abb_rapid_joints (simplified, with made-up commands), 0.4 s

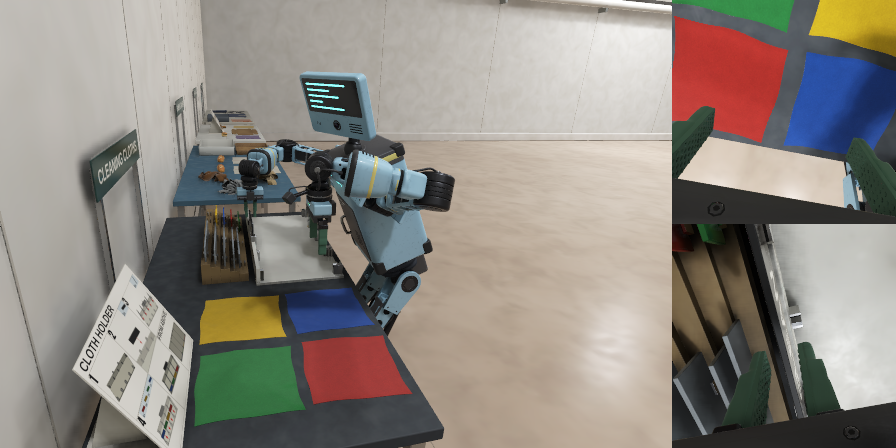R joints 122 50 -102 109 -86 84 -33, 475 -249 144, 1 0 -100, -100 -2 -1, 24. L joints 47 110 -8 112 114 -99 18, 329 500 311, 0 0 -100, 0 -100 0, 110. Torso joints 445. Base. Camera 547 1519 743, -24 -91 -34, -97 24 4
T_ROB_R: MoveAbsJ [122.0,50.4,-102.0,108.7,-85.8,83.9,-33.5], v10, fine, tool0;
T_ROB_R: g_MoveTo 24.3;
T_ROB_L: MoveAbsJ [46.6,110.0,-8.1,111.8,113.6,-98.8,17.9], v10, fine, tool0;
T_ROB_L: g_MoveTo 110.0;
Set_torso [444.6];
Set_base [0.0,0.0,0.0];

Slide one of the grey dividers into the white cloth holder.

T_ROB_R: MoveAbsJ [125.7,43.2,-99.7,96.5,-80.5,88.6,-38.6], v200, fine, tool0;
T_ROB_L: MoveAbsJ [46.5,109.9,-8.1,111.8,113.5,-98.7,17.9], v10, fine, tool0;
Set_base [-0.1,0.0,0.0];
